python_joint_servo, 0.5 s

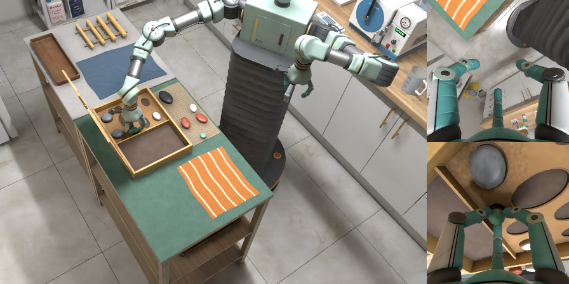R joints 76 45 -106 57 -101 71 -10, 567 -427 42, 3 5 -100, -100 0 -3, 26, tips 0 -22 146, 17 9 145, -19 10 146. L joints 118 46 -88 125 -102 119 -89, 358 193 422, 0 0 -100, -64 -77 0, 73, tips 0 45 146, 39 -22 146, -39 -22 146. Torso joints 497. Base. Camera 1543 291 1604, -56 -19 -81, -42 90 9
right.servo_j([1.320, 0.793, -1.844, 0.988, -1.767, 1.243, -0.168])
right.gripper.move(0.026)
right.move_thumb(0.000, -0.022, 0.146)
right.move_index(0.017, 0.009, 0.145)
right.move_middle(-0.019, 0.010, 0.146)
left.servo_j([2.066, 0.806, -1.541, 2.178, -1.776, 2.081, -1.560])
left.gripper.move(0.073)
left.move_thumb(0.000, 0.045, 0.146)
left.move_index(0.039, -0.022, 0.146)
left.move_middle(-0.039, -0.022, 0.146)
torso.move(0.497)
base.move(0.000, 0.000, 0.000)

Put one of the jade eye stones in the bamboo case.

right.servo_j([1.301, 0.783, -1.838, 0.966, -1.762, 1.230, -0.174])
right.gripper.move(0.031)
right.move_thumb(0.000, -0.025, 0.146)
right.move_index(0.020, 0.011, 0.145)
right.move_middle(-0.022, 0.012, 0.147)
left.gripper.move(0.074)
left.move_thumb(0.000, 0.045, 0.147)
